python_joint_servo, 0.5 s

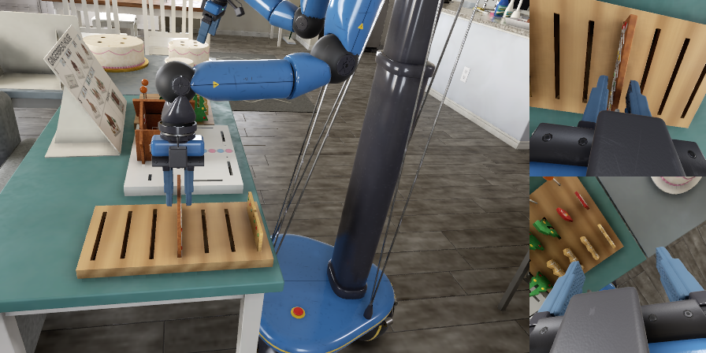R joints 35 -1 117 0 -96 -17, 414 -449 253, 28 -20 -94, -32 -94 10, 94. L joints 17 4 85 -10 -88 78, 442 365 102, -2 17 -98, 100 9 0, 26. Torso joints 816. Base. Camera 378 1033 549, -13 -86 -50, -99 10 9
right.servo_j([0.609, -0.019, 2.045, -0.003, -1.680, -0.299])
right.gripper.move(0.094)
left.servo_j([0.294, 0.077, 1.485, -0.172, -1.529, 1.369])
left.gripper.move(0.026)
torso.move(0.816)
base.move(0.000, 0.000, 0.000)

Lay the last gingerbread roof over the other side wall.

left.servo_j([0.293, 0.076, 1.497, -0.172, -1.540, 1.367])
left.gripper.move(0.008)
